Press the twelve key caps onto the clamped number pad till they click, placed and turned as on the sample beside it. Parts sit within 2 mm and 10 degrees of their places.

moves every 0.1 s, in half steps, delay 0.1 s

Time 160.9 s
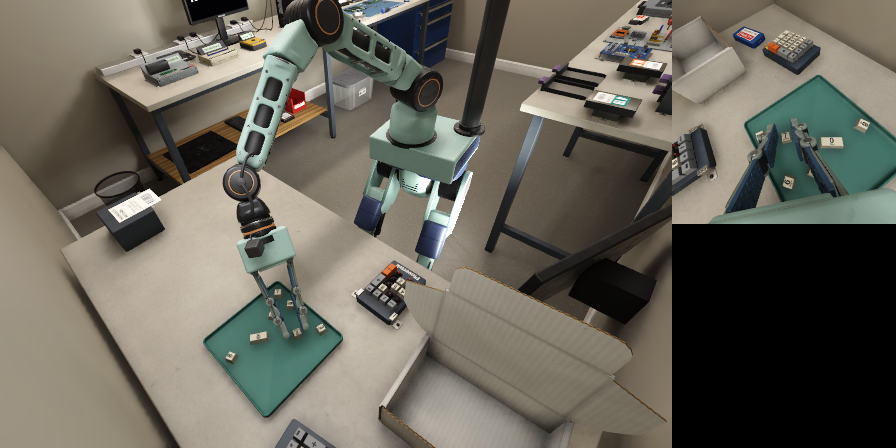C545 R469649334529575441410500457025e483547440

R504518501e507504481
R503508499e508500488
Re504500495
hold
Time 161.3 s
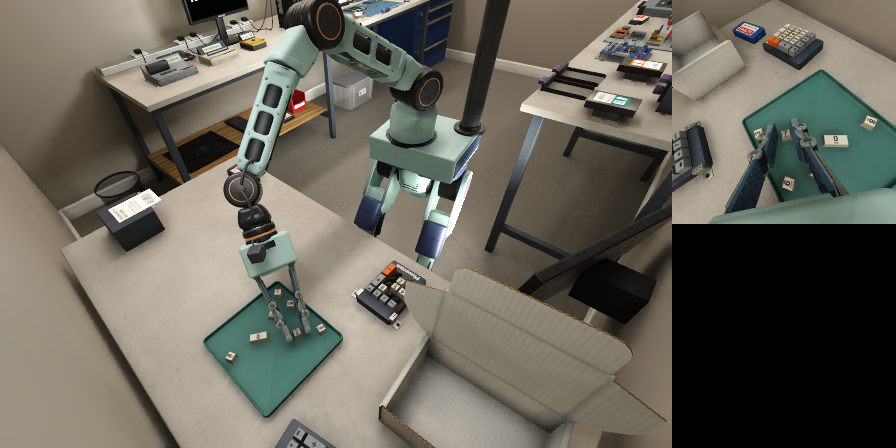C545 R470653335530575441410501456025e484548438

hold
R500500500500500500483
hold
hold
hold
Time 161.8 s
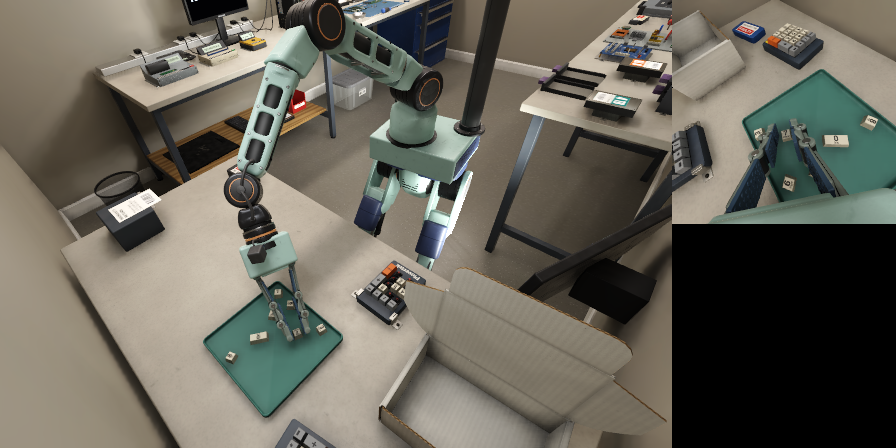C545 R470653334530575441410501456018e484548438

hold
hold
hold
hold
R502482501
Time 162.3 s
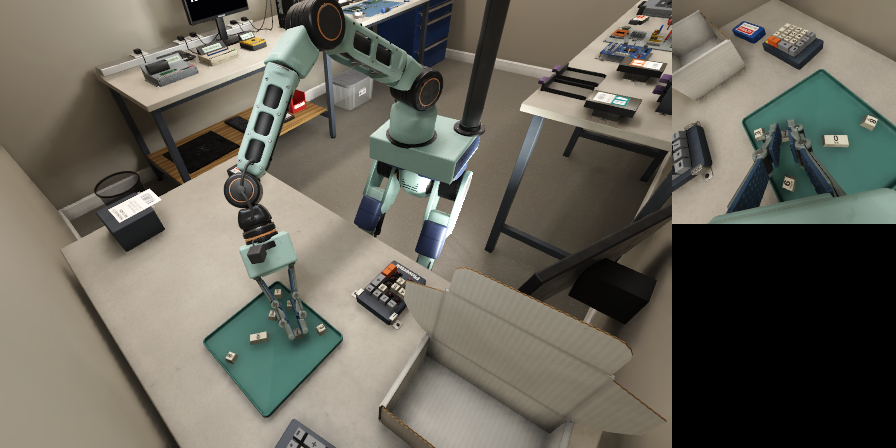C545 R470653335530575441410501456014e484548438

R509464505500504500500
R535456527500524500500
R559460549500542500500
R560470551500544500500
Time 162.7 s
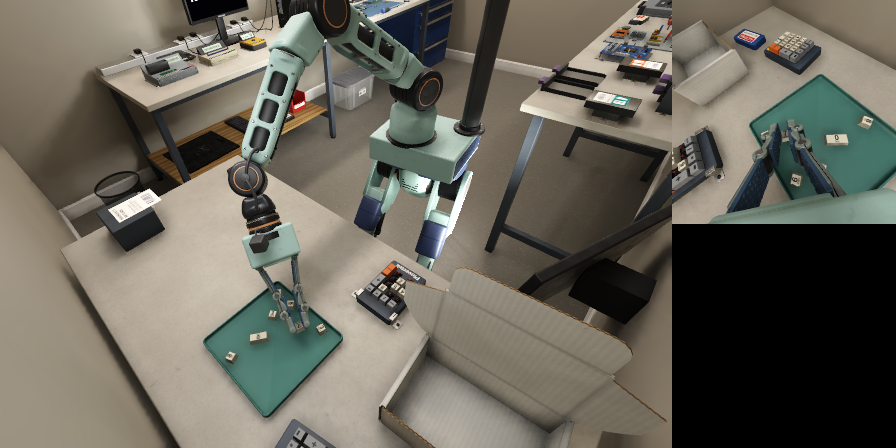C545 R473647337525575439407501463014e489541441

R549486536502536501500
R544494524503530499500
R544494524501530498500
R548496528500532500500e461508556
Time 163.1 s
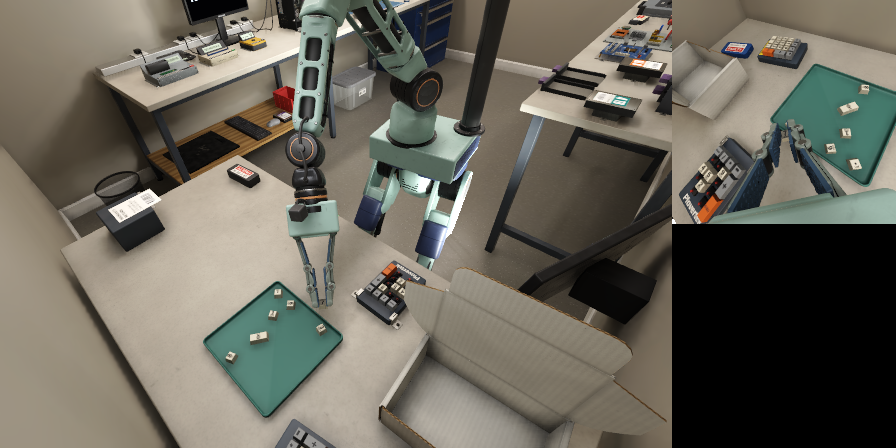C545 R485642346505575434400500492014e498528452

R559496525502540501500e453520543
R572490517500548500500e482512502
R587492512498554499500
R597498503498560499500
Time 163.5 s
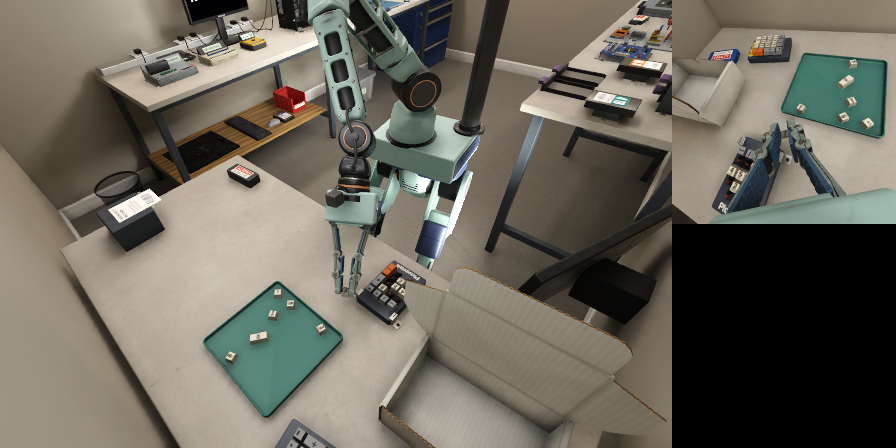C545 R498641351485576436403500523014e491530460

R599506495500562500500
R582512491502552501500
R558516491502536501500
R527512495500518500500
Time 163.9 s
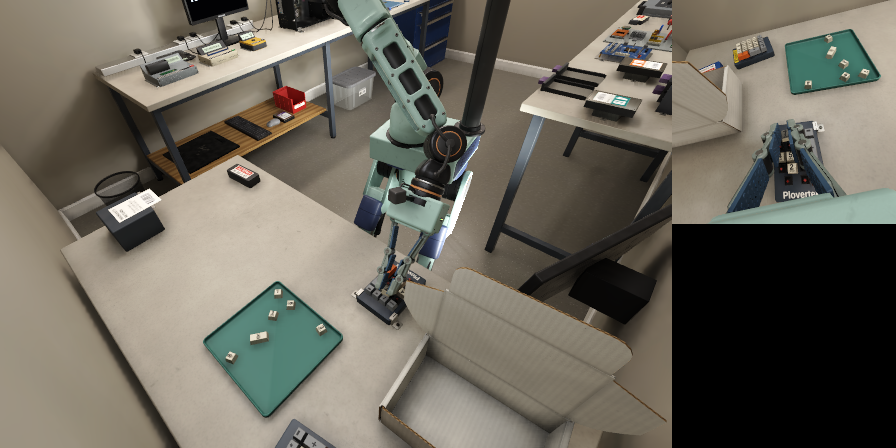C545 R518642351459575448421500562014e501533439

hold
hold
hold
hold
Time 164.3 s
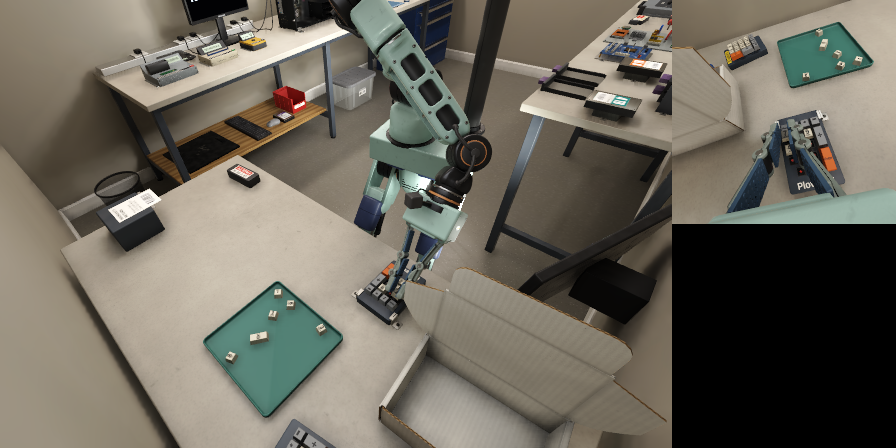C545 R522643351455575452427500568014e504535433

R502510501
R504522501
R503524499e491518484
R503518499
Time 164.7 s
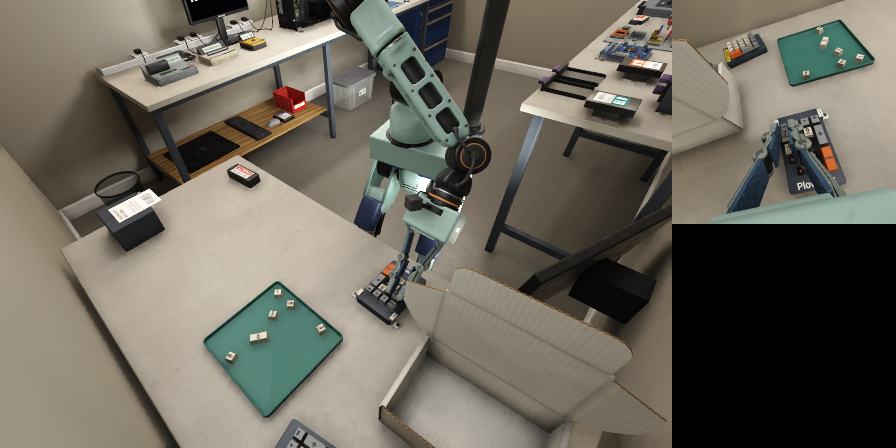C545 R522646351455575452427500568014e504536431

R500514500501500498500
R500514500
R500516500
R500520500
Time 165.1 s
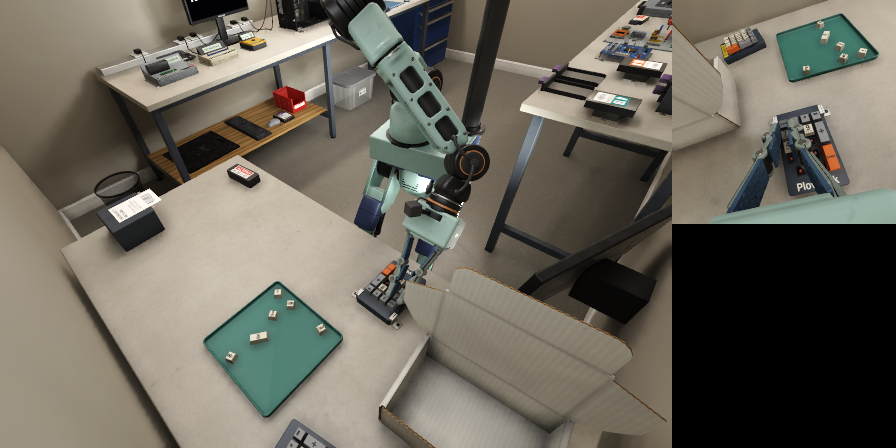C545 R522649351456575452427500568014e503539429

hold
hold
R501508498
R501500498503500499510
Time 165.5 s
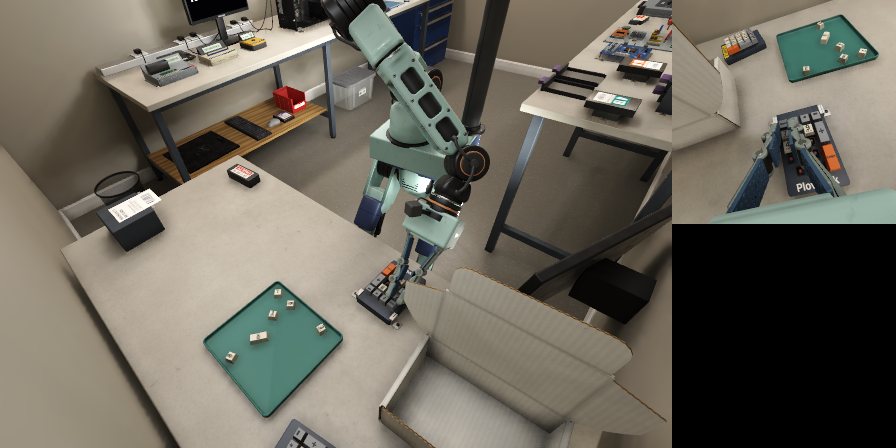C545 R522649351455575451427500568014e503539429

R501498498503500499507
hold
hold
R499498502
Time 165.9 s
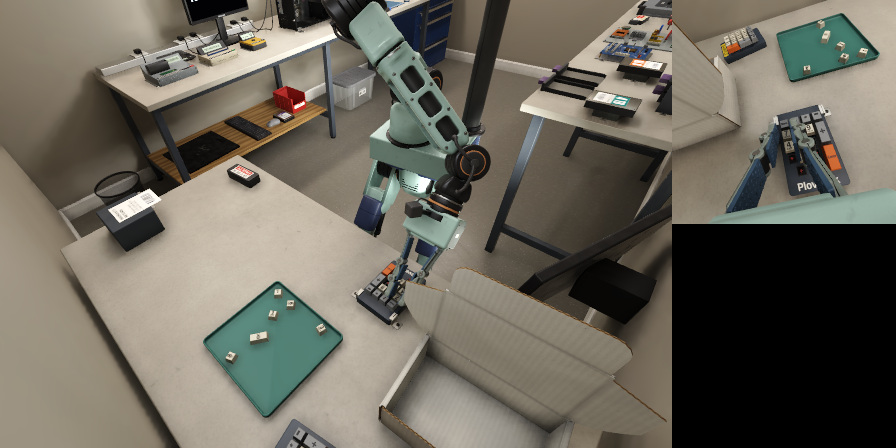C545 R522648351456576452427500568021e503538429

R499486502
R494472500501502498503
R462468499510516491500e484488528
R424474499517534481500e465502528
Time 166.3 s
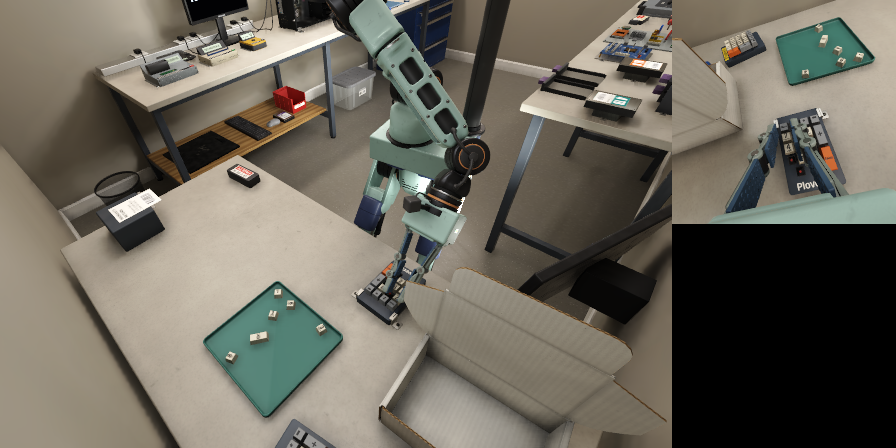C545 R521645351456577454428500569024e504536432

R393486498523546470500e447522524
R378496497524554462500e435542515
R367506499522558457500e427558508
R370516502517556457500e428570504
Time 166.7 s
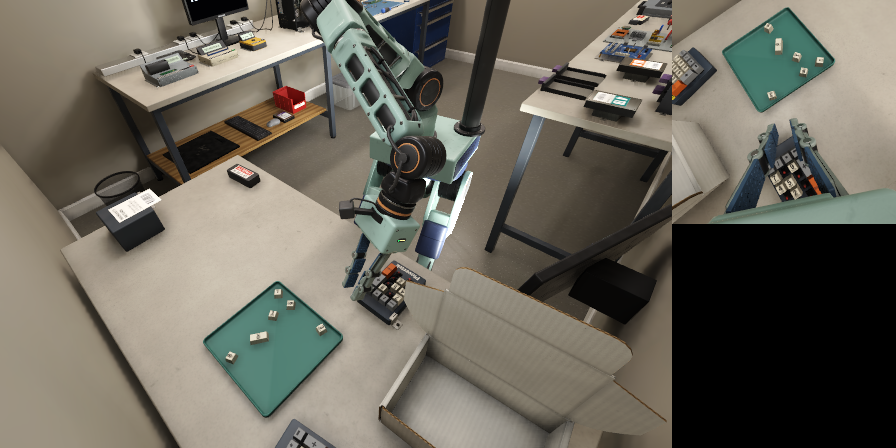C545 R497642350466592484458500591024e493540437

R372524503511554457500
R382530503506550460500
R409530504502538471500
R437526503500526481500
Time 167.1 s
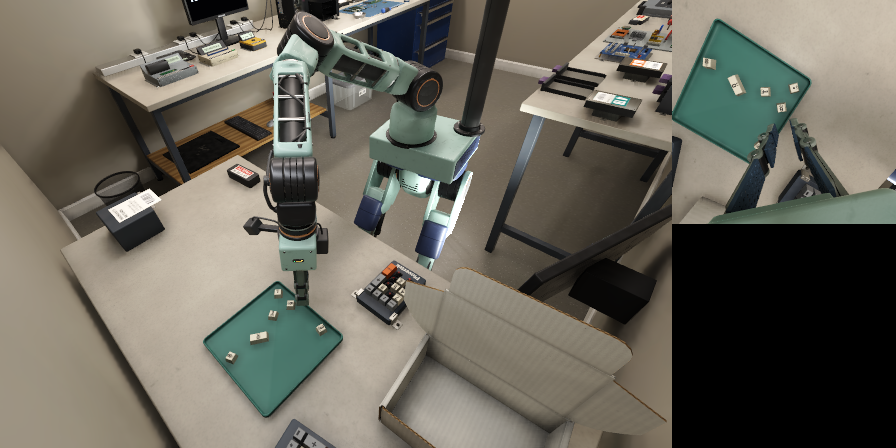C545 R471647351494600500496500600024e478557437

R470514500498512493500
hold
R501500498499500502500
hold
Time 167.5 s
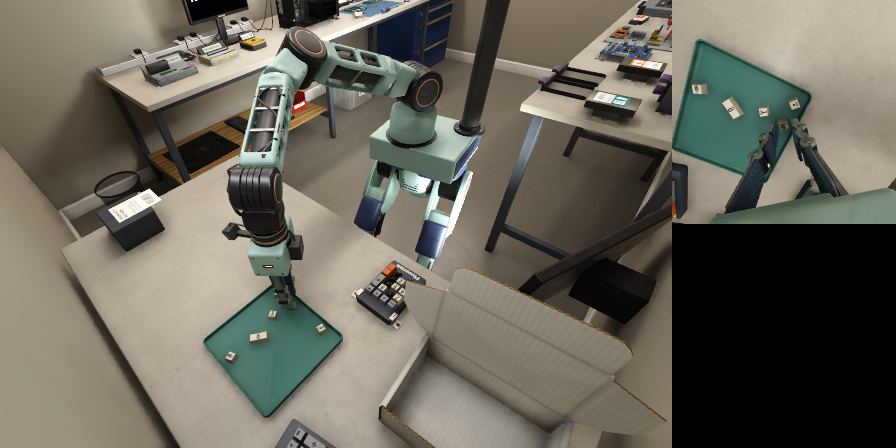C545 R465650351500600500504500600024e475563437

hold
R501512498
R501524496
R501522498
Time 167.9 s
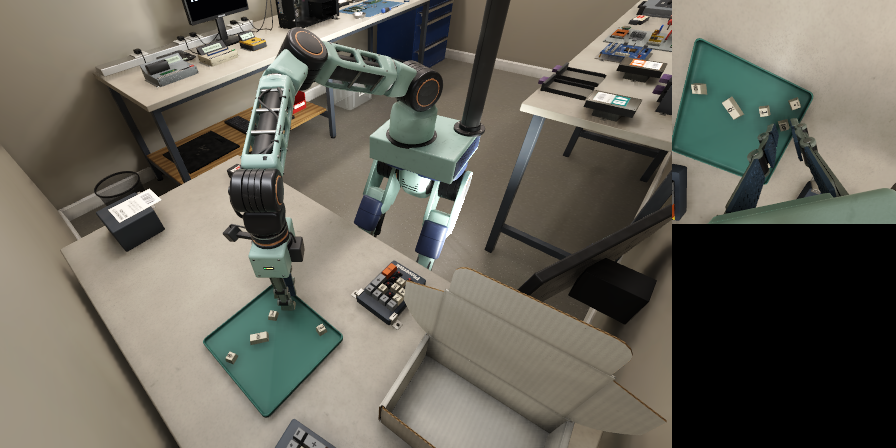C545 R465652351500600500504500600024e475564437

R500510500
hold
hold
R500504500500498500483
hold
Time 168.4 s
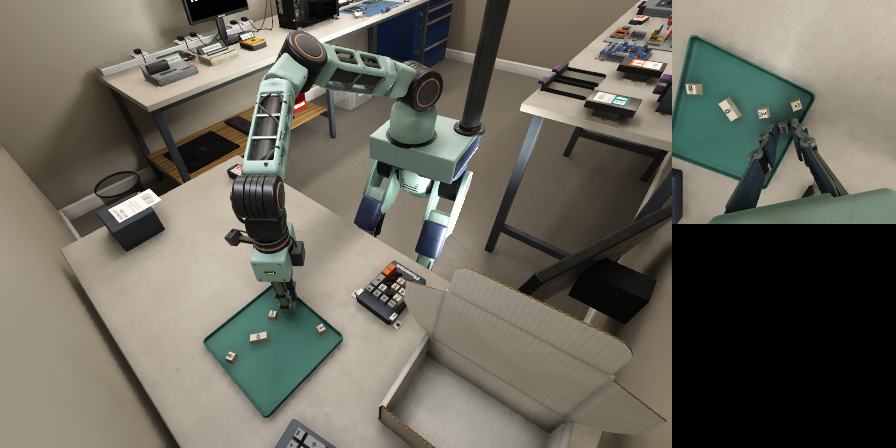C545 R465653350500600500504500600024e474565436

R501504498500500500500
hold
hold
hold
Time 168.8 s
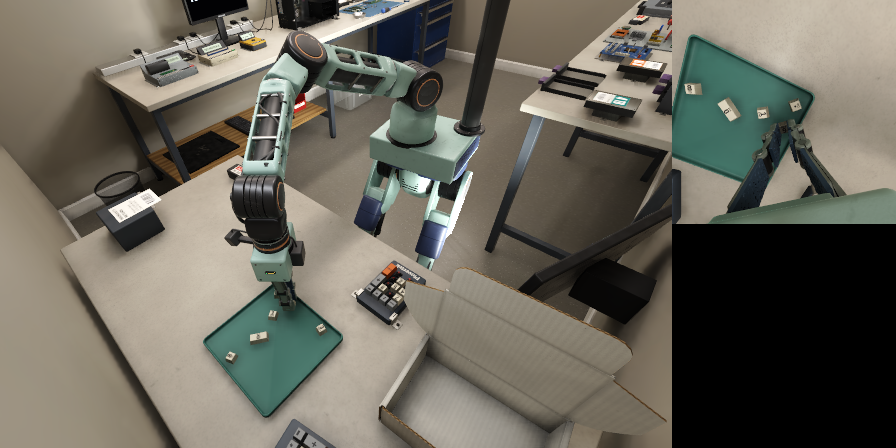C545 R465654351500600501503499600014e475565436

hold
hold
R503486497
R509468499500504500500e502488507
R528460504500530500500
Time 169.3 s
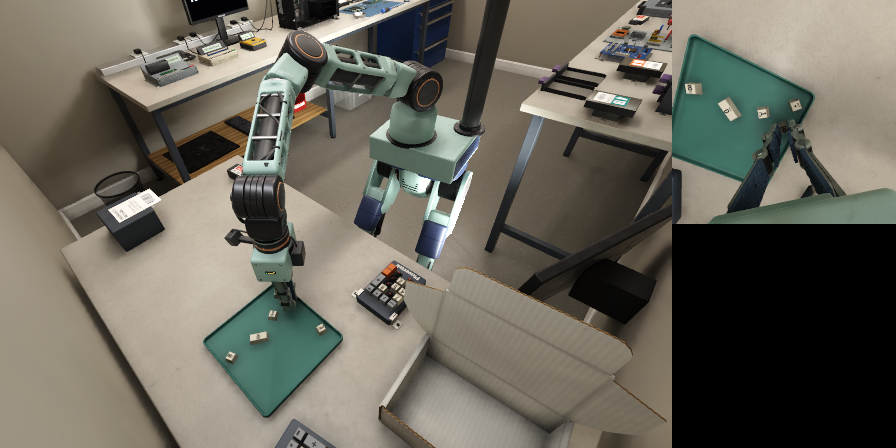C545 R465653350500600500503500600014e475564436

R548466509500558500500
R566472511500580500500
R576478514501594498500
R578482513501598498500e537448505
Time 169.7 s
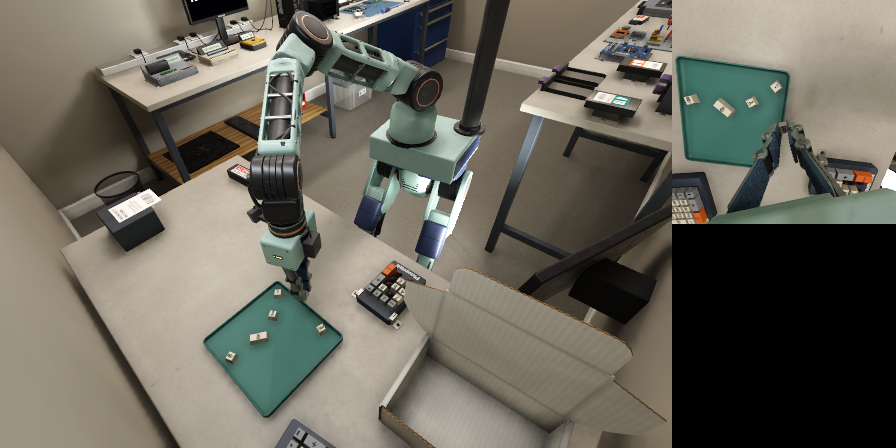C545 R475645352500600500542500591014e479555438

R581486512500602500500e542448502
R580490514500602500500e547450500
R582492514499602497500e551452499
R580496514499602497500e554456496
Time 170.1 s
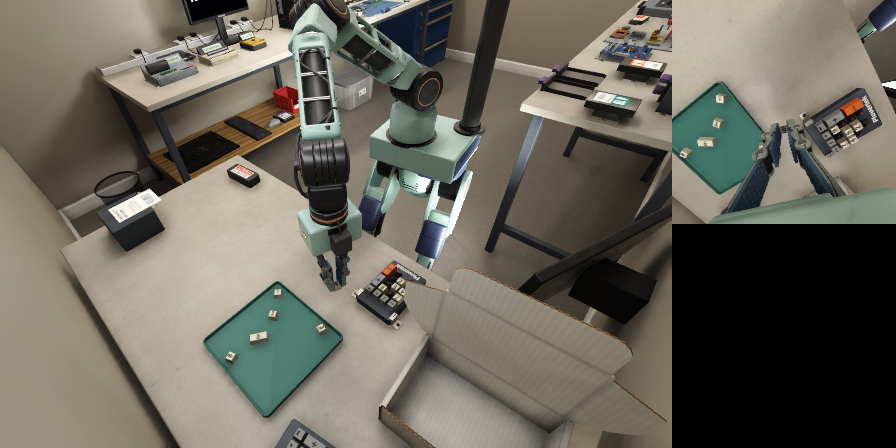C545 R493642355499600500593501537014e488543438

R578500513501602498500e556460492
R574504512500596500500e555466490
R568508511500588500500
R554512509501568498500
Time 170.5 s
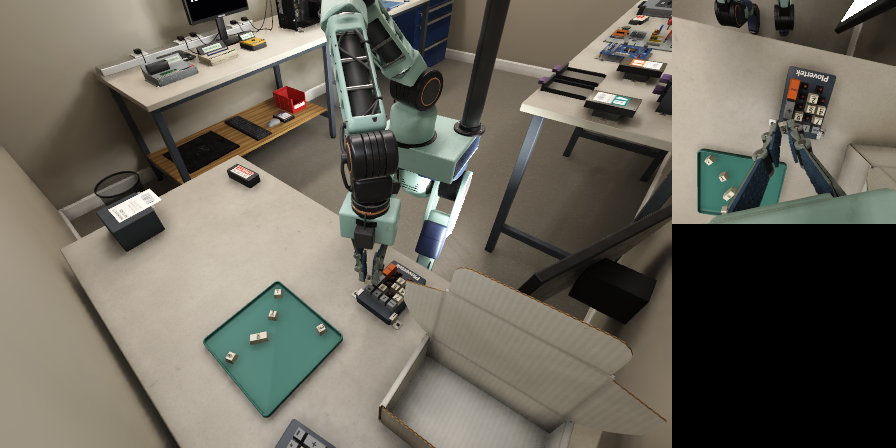C545 R510642358500600500593500464014e501534437

R536514506501546498500
R516508503500524500500
hold
hold
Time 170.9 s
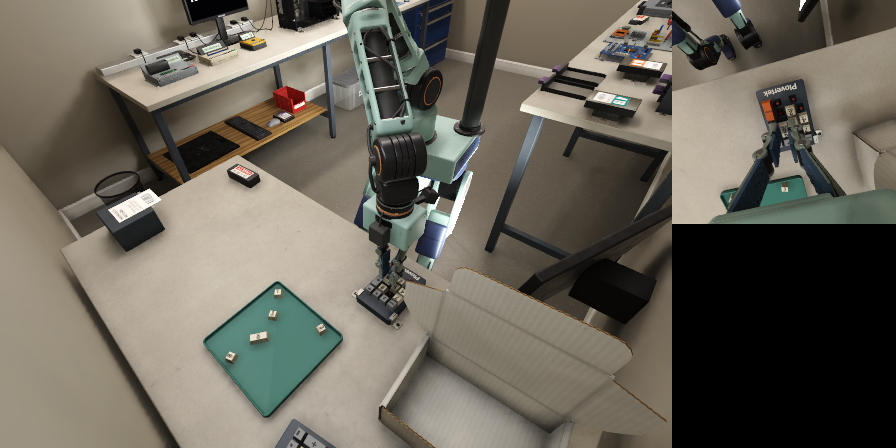C545 R518644360500600500573500432014e507531436

hold
R499516502501498498500
R499528504
R497524501
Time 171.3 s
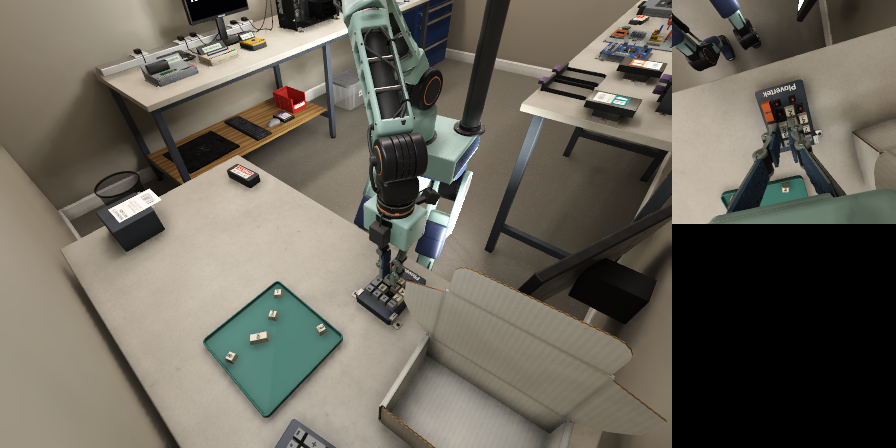C545 R518645360500600500573500432014e507532435

R500508500
R500504500
R500504500500500500510
R500504500500500500506
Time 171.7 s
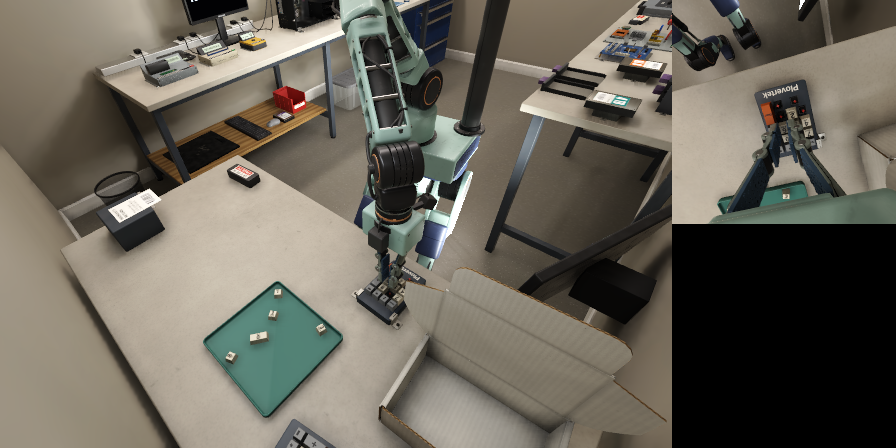C545 R518648360500600500573500432014e506533434

hold
hold
hold
R500500500
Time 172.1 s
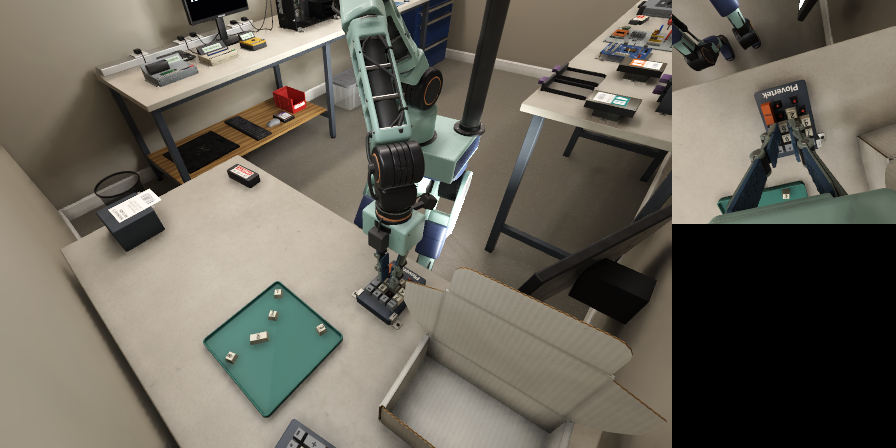C545 R518648360500600500573500432019e506533434

R500496500
R500496500
hold
hold
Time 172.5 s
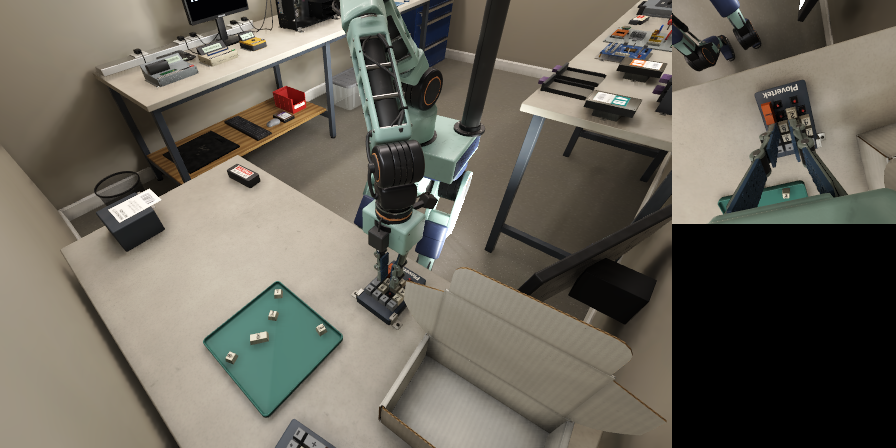C545 R518647360500600500573500432020e506532435

R500500500500500500481
hold
hold
hold
hold
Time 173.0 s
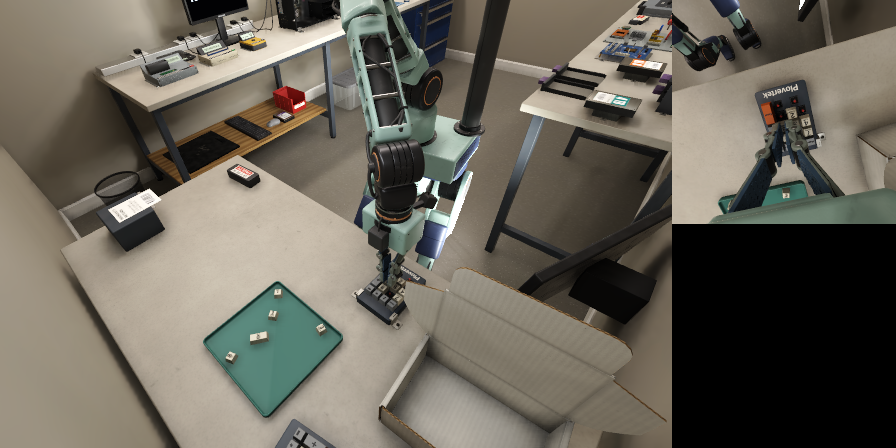C545 R518647360500600500573500432001e506532435

hold
hold
R500504500
R500510500
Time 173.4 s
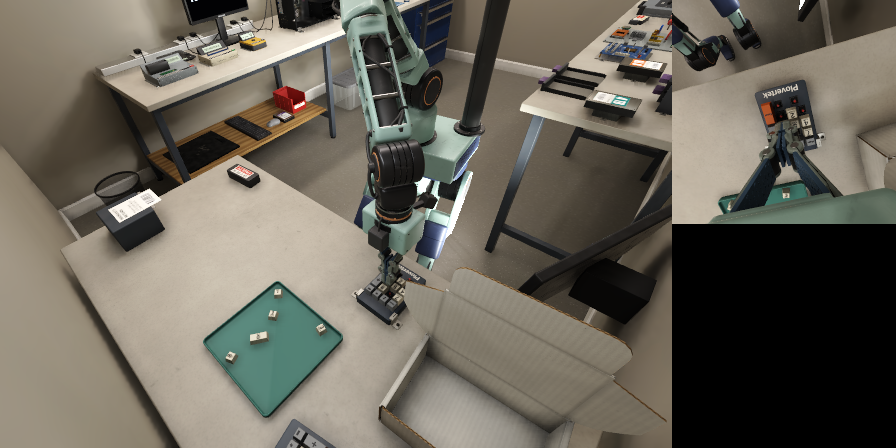C545 R518647360500600500573500432000e506532435

R500514500
R500516500
R500518500
hold
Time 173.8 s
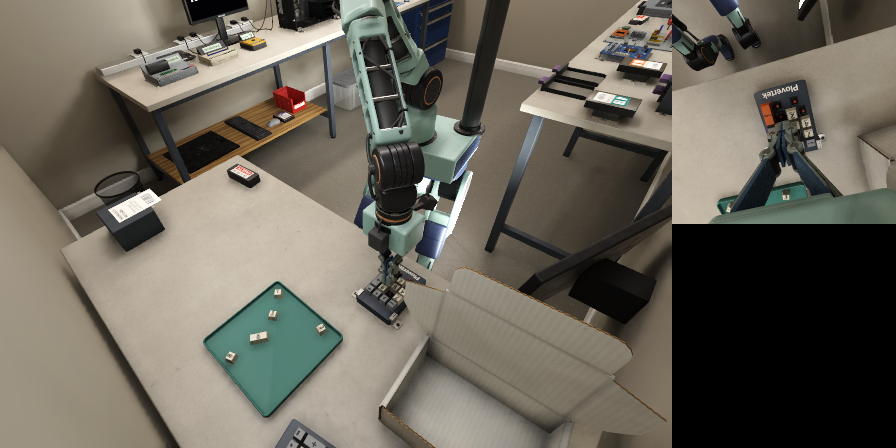C545 R518649360500600500573500432000e506533434

hold
R500496500
R494478498503504499537
R467468486507528492500e481510500
R436470471510556484500e462532487
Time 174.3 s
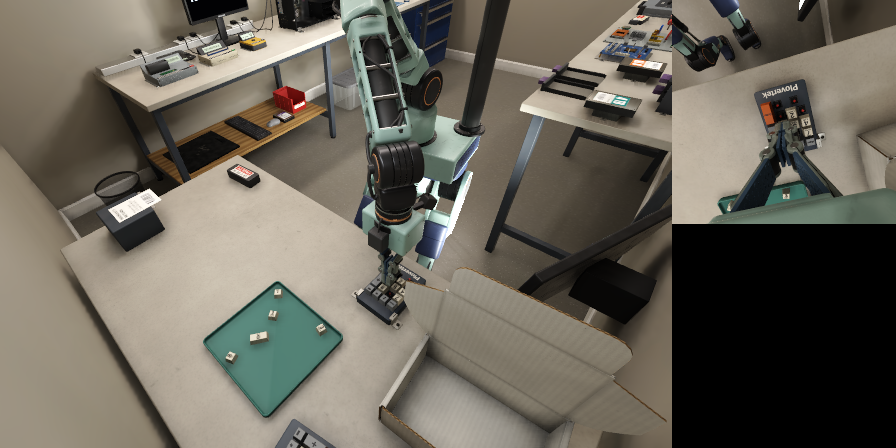C545 R518647360501600501573500431000e507532435

R408484459512578477500e449552477
R397490455512592472500e443564475
R392496457507596469500e439564487
R389500459503596469500e437560499
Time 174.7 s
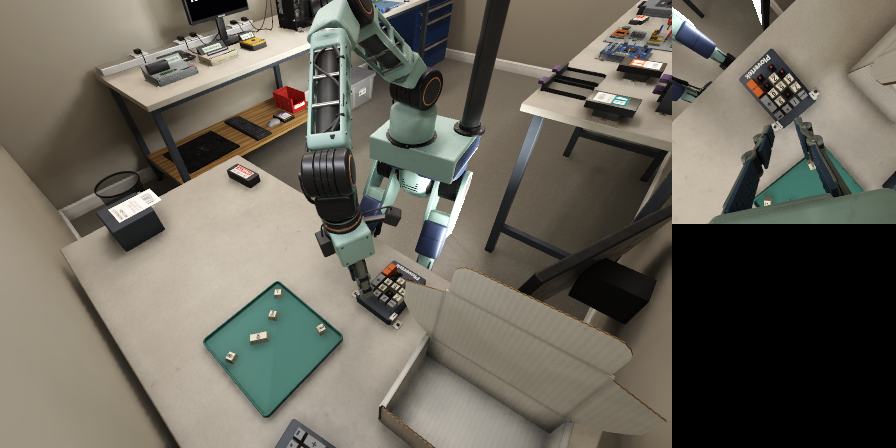C545 R500642352518598505527499404044e497542431

R391504459496596469500
R397508461489596471500
R399510462482596474500
R399514462478596477500
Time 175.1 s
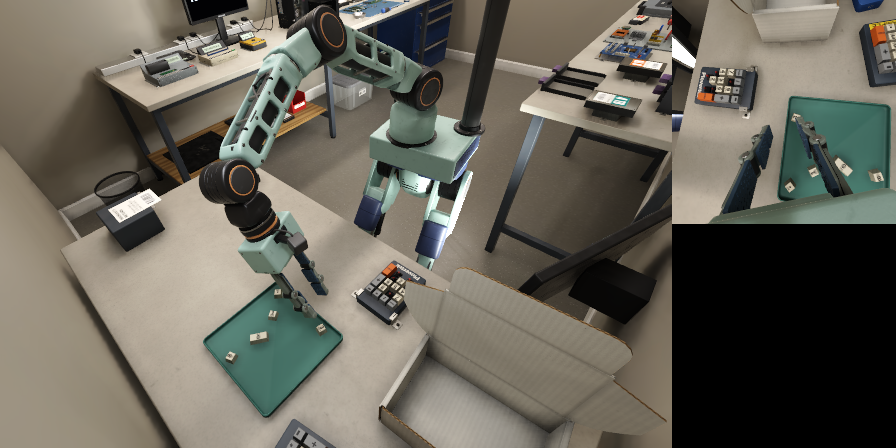C545 R477643342538591482455501411043e484554433

R407518463477592481500
R417520466475584487500
R437520475479566493500e482494538
R457520485486544497500
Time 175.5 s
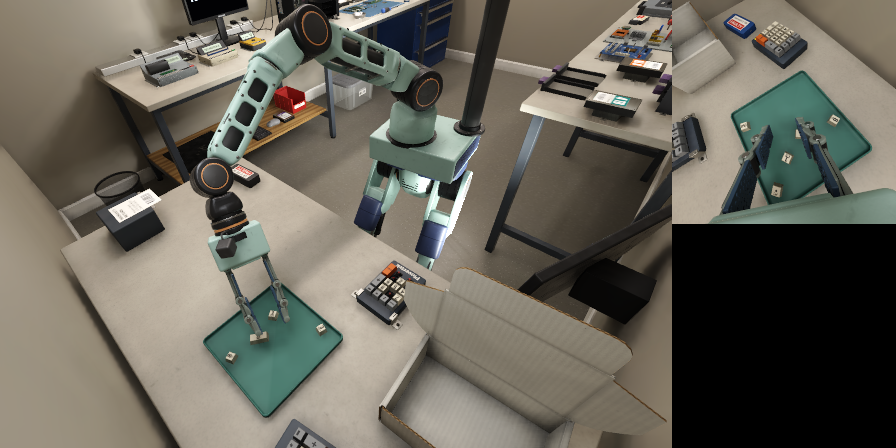C545 R456646334525580445409501459043e477553443

R482514491492522499500
hold
R500500500
hold
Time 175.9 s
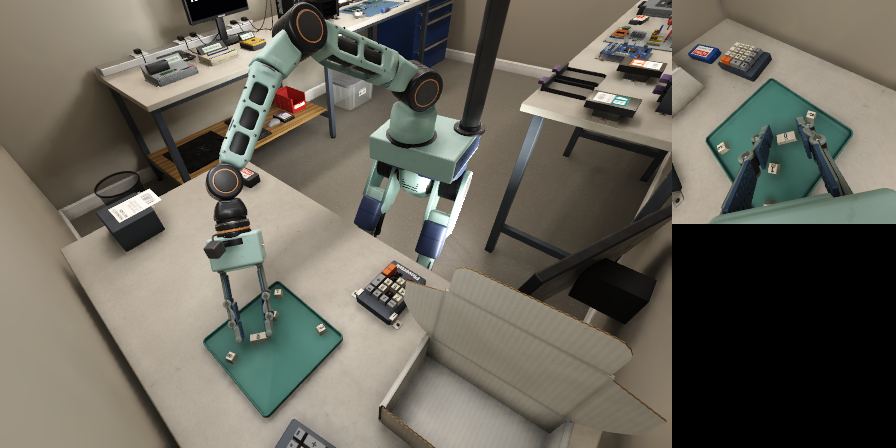C545 R450649332514575436402501479043e475554446

hold
hold
R503500499
hold
R503500499
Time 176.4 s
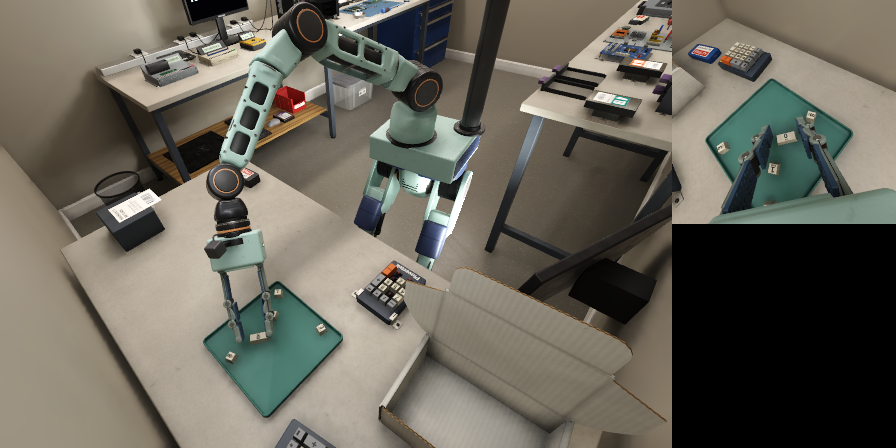C545 R451649332514575436402501479043e475554446

hold
hold
hold
R501512503
R501524504
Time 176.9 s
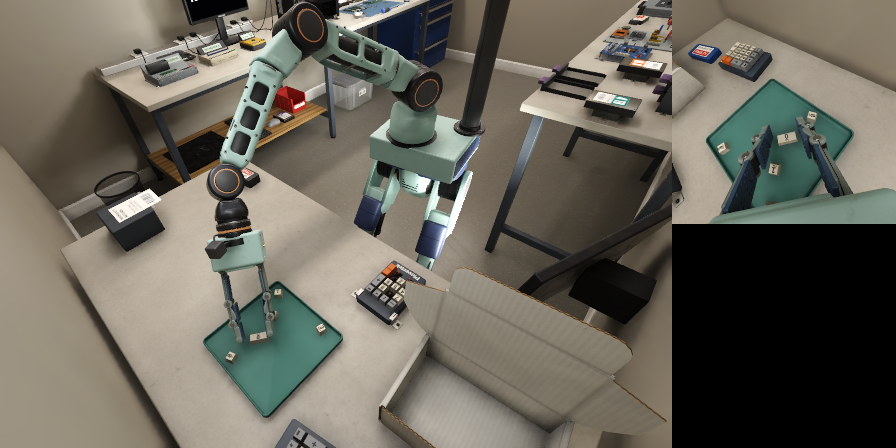C545 R451649332514575436402500479043e475554446

R499522502
hold
R500500500
R500500500500500500480
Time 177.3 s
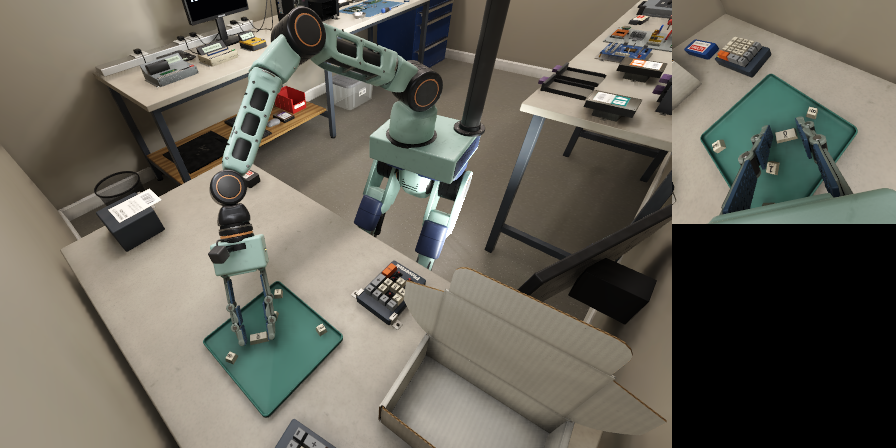C545 R451653332514575436402501479043e474556446

hold
hold
hold
hold
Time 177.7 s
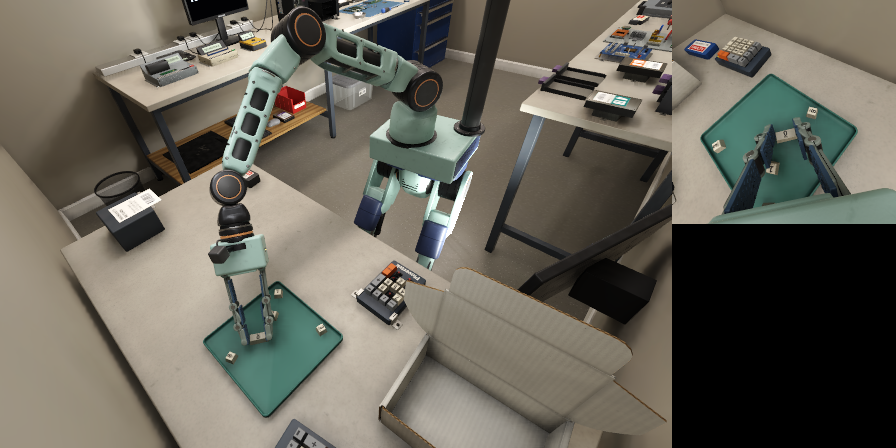C545 R451653332514575436402501479033e474556446

hold
hold
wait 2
R504484501
R511466504500502500500
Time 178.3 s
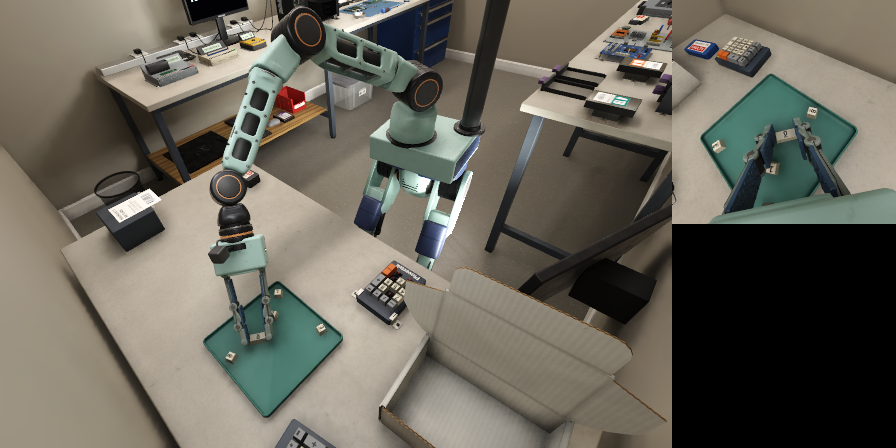C545 R451653333514575436402501479033e474556446

R540460514500512500500
R573466526500524500500
R601472538502534501500
R614478543503538499500
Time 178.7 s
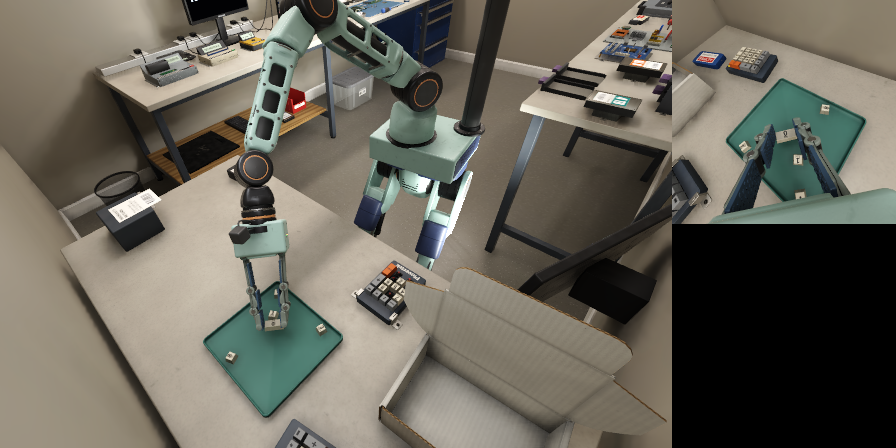C545 R462645337505575434400500492033e481544450

R622484545503540499500
R619490547503540499500
R619494547501540498500
R614496543500540500500
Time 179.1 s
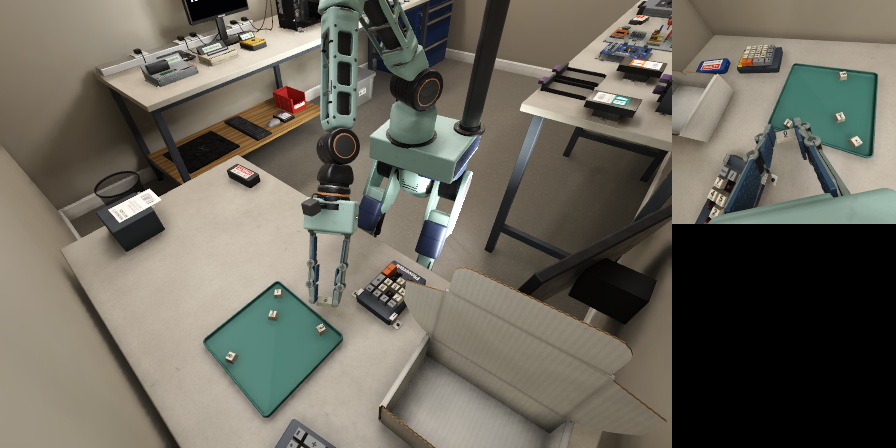C545 R488641347485575436403501523033e503525451

R614498543502542501500
R617500542502542501500
R613506540503540499500
R605512539503536499500
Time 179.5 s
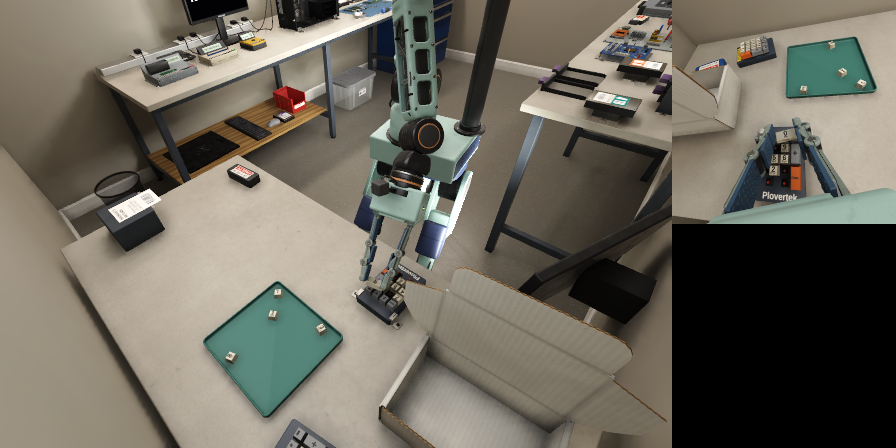C545 R514640357465575443415500552033e527517448

R584516532503528499500
R559518519503520499500
R530512506501510498500
R510506501
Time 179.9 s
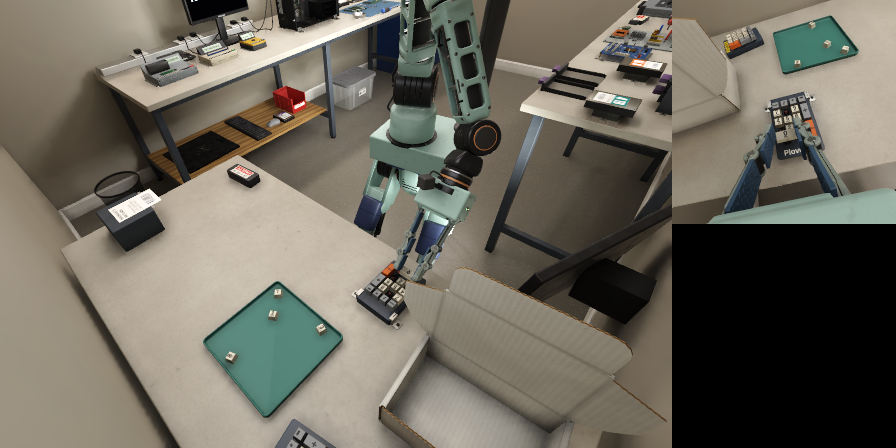C545 R530643363455576452427500568033e536519442

hold
hold
R499500497
hold
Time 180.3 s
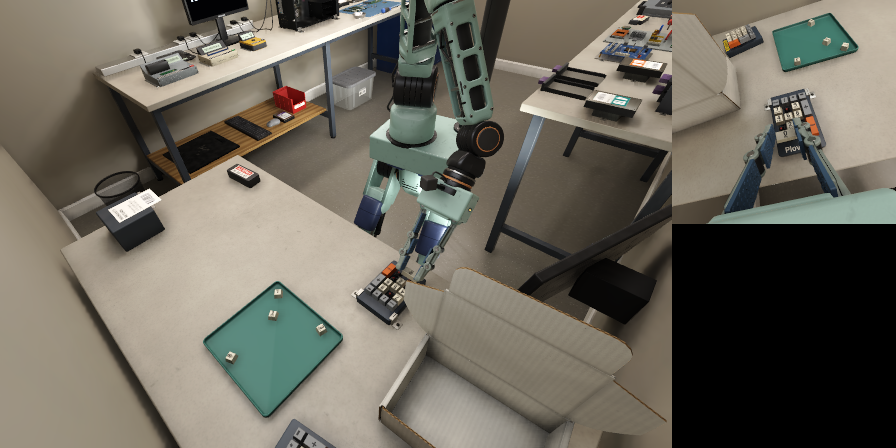C545 R530644363455575452427500568033e536519441

R498504499
R498512499
R497520501501500498500
R500518500
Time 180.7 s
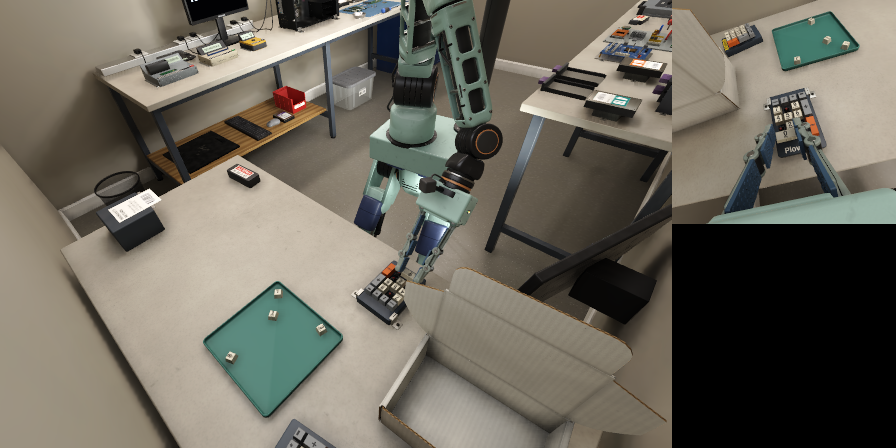C545 R530645363456576452427500568033e536520440

R500516500e505506487
R500516500
R500516500
R500516500
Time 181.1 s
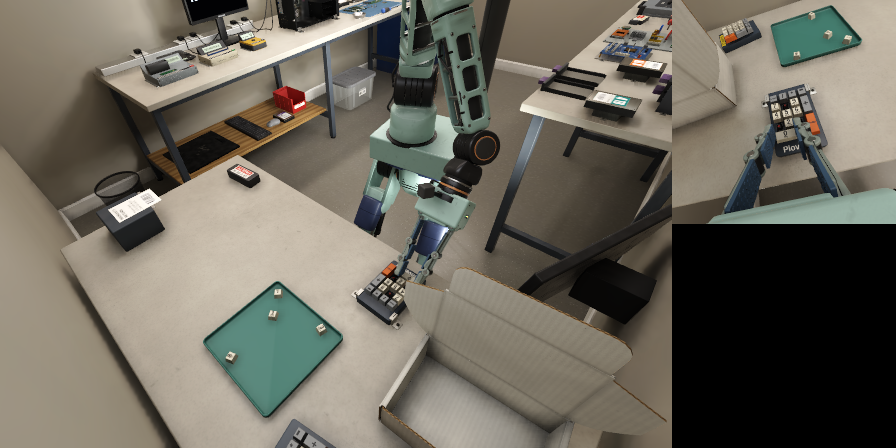C545 R530648363456576452427501568033e536521437

R501518498
hold
hold
R501508498
R501500498503500499510
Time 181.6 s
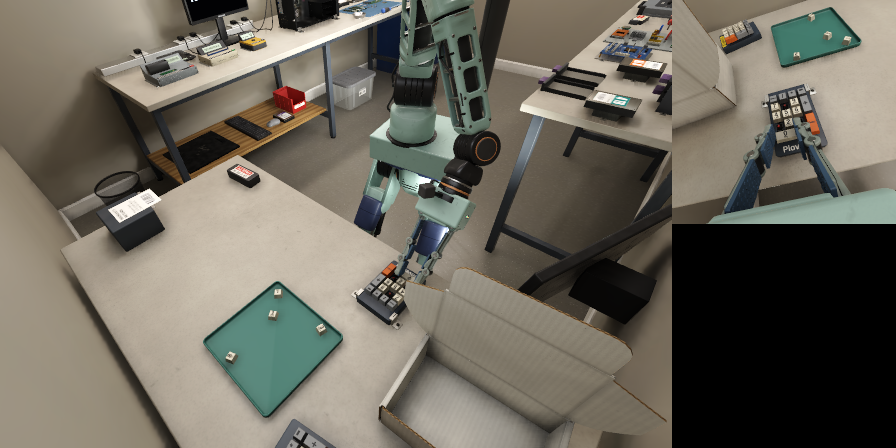C545 R530648363455575451427500568033e536521436

R501498498501500498507
hold
hold
R500496500
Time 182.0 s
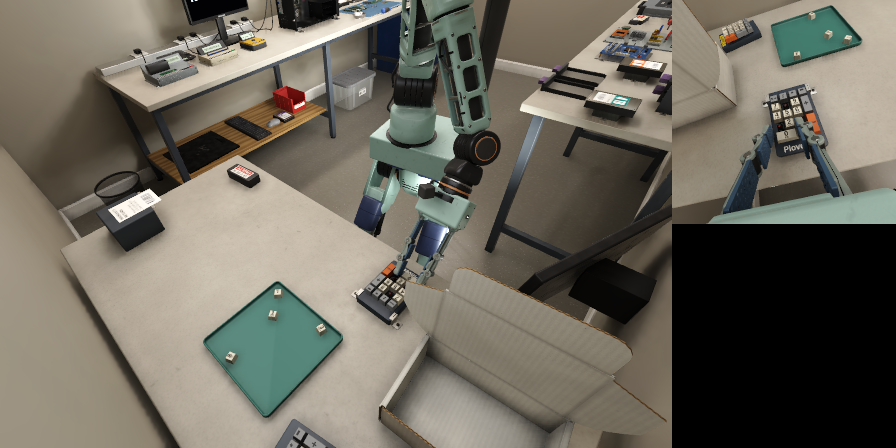C545 R530648363456576452427501568040e536521437

R499484502
R494472500502502501484
R467472492503512499500
R435478481504526495500
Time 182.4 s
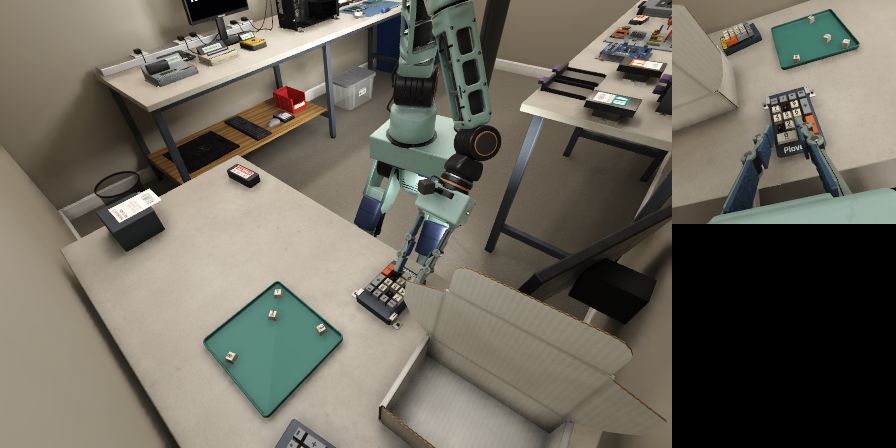C545 R529645363455576452427500568034e537519440

R409486476505536493500
R395492473506542494500
R387498472505544493500
R387502472505544491500
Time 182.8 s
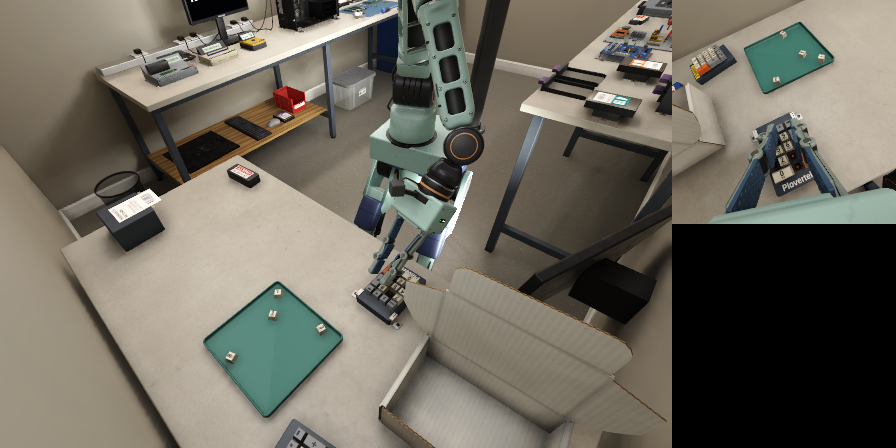C545 R511641358449579467446500584024e531521438

R388506475503544491500
R388508475503544492500
R386512474501542492500
R387516472501542492500
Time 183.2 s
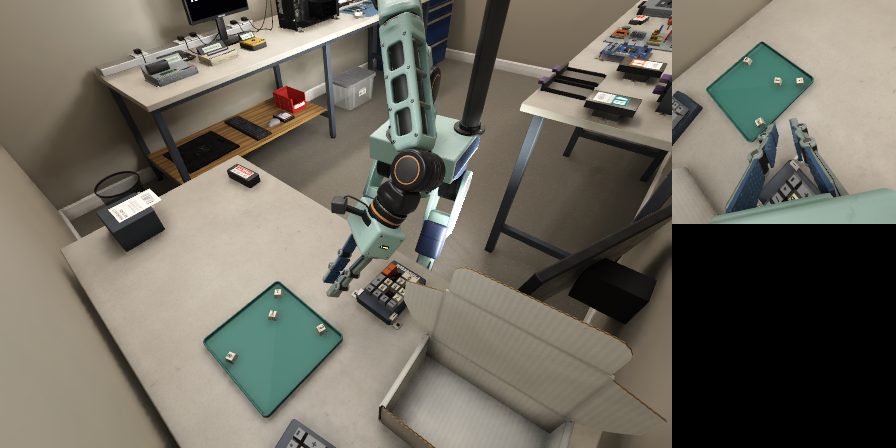C545 R487642352447584488477499597024e520529430

R392518474498540493500
R400522477498538493500
R423522483498528495500
R452520487499518497500
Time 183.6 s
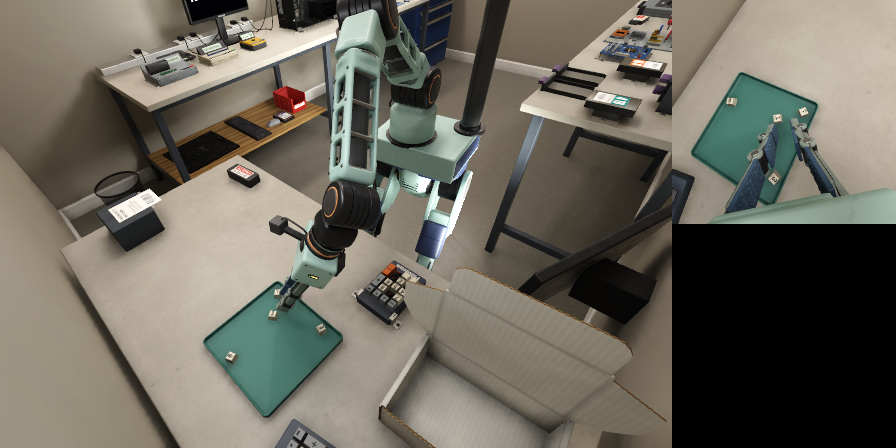C545 R463647347452588505509499600024e508544420

R477510494497510501500
R492502497
hold
hold
